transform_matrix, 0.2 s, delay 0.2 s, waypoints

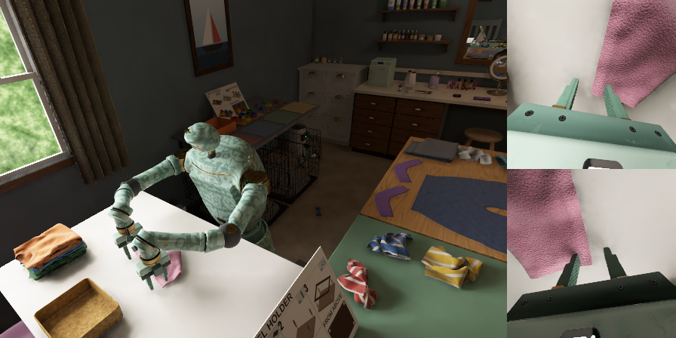R 626 -61 22, 1 5 -100, 98 -19 0, 44. L 670 147 24, -1 -5 -100, -98 21 0, 47. Base. Camera 1053 935 920, -69 -54 -49, -59 81 -6
right matrix: 0.193 0.981 0.007 0.626 0.980 -0.193 0.046 -0.061 0.046 -0.002 -0.999 0.022; gripper: 0.044
left matrix: -0.209 -0.978 -0.010 0.670 -0.976 0.209 -0.055 0.147 0.056 -0.001 -0.998 0.024; gripper: 0.047
base: 0.000 0.000 0.000

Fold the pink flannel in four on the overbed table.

right matrix: 0.193 0.981 0.014 0.625 0.980 -0.194 0.048 -0.060 0.050 0.005 -0.999 0.014; gripper: 0.038
left matrix: -0.208 -0.978 -0.012 0.670 -0.977 0.208 -0.055 0.148 0.057 0.000 -0.998 0.015; gripper: 0.040
base: 0.000 0.000 0.001
